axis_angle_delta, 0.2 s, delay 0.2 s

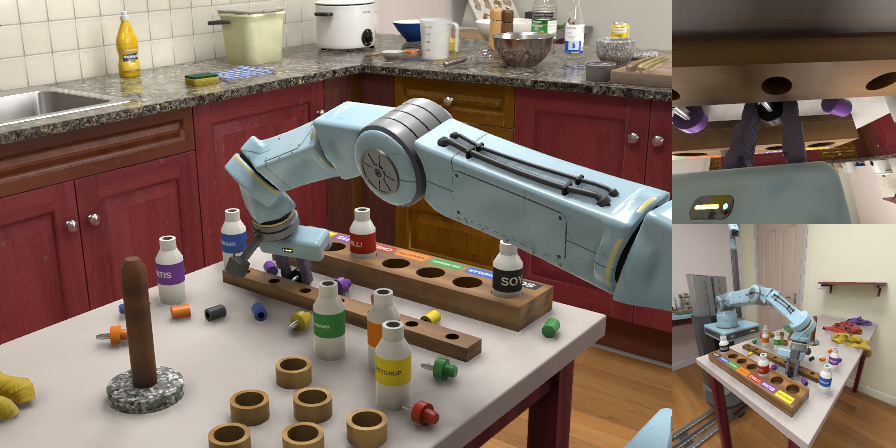R 784 -162 17, 8 -34 -94, 97 24 0, 24. Camera -103 737 506, 63 -71 -31, -76 -65 -3

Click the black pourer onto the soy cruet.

position: -0.7 -0.2 1.9; rotation: 0.96 -0.16 -0.24 4.2; gripper: 0.0
